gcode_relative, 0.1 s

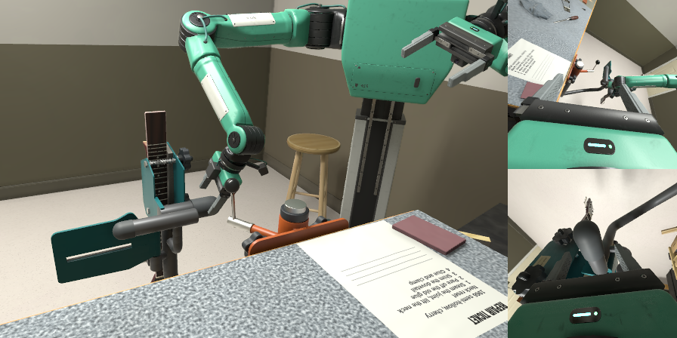R 523 -436 841, -6 -49 -87, 73 58 -38, 85. L 557 37 1236, 55 -70 -46, -62 -71 33, 110. Camera 1388 -83 1309, -89 -24 -38, -28 96 6

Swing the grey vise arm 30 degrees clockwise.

T1 G91 G1 X-4.3 Y-4.4 Z-7.9 A-2.0 B2.4 C1.7 S84.9
